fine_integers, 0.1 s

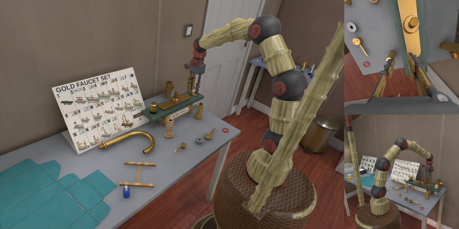R 631 -157 194, 1 -2 -100, 99 -13 1, 41. Base. Camera -115 773 818, 57 -59 -57, -67 -74 9
63117,-15661,19412,23517,20546,-128,4056,0,0,0

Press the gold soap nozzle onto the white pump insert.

59674,-11633,17400,23313,20983,-127,4055,-3,-19,-3
